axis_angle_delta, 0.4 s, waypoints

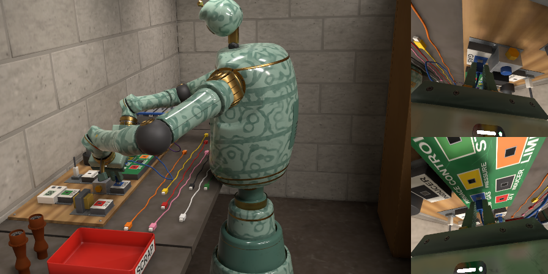R 485 43 63, 1 57 -82, -100 2 0, 15. L 429 246 64, 1 -57 -82, 100 -1 2, 15. Base. Camera -165 1532 641, 20 -93 -31, -98 -20 -4

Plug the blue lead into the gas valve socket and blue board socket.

right position: 0.0 0.1 -1.7; rotation: 0.87 0.41 0.26 0.3; gripper: 0.0
left position: 0.0 -0.2 -1.6; rotation: -0.93 0.25 -0.27 0.4; gripper: 0.0
base: 0.0 0.0 0.0
